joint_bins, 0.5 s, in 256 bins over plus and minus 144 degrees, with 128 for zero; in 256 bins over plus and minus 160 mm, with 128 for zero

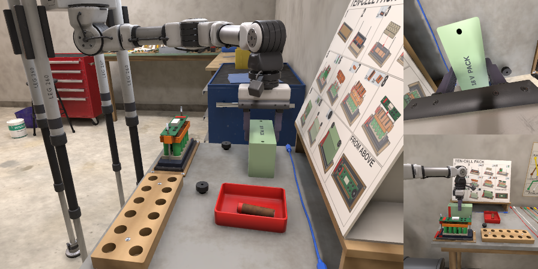R joints -43 91 91 63 89 90 29, 878 132 69, 0 0 -100, -76 -65 0, 57. Torso joints 661. Camera 1273 -373 327, -72 59 -37, 64 77 -3

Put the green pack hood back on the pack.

128 131 126 128 126 130 128 122 128
